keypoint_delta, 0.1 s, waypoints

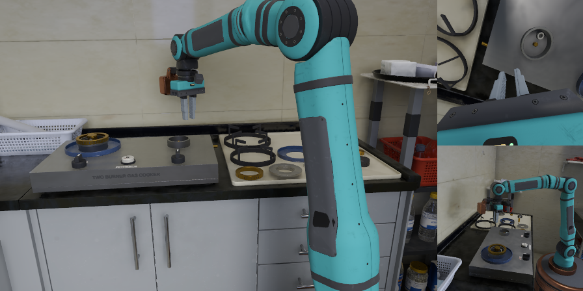R -105 252 1135, -1 100 0, -73 0 -68, 19. Camera 402, 0 30 95, 100 2 0

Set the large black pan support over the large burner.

R602515535501500503504501501
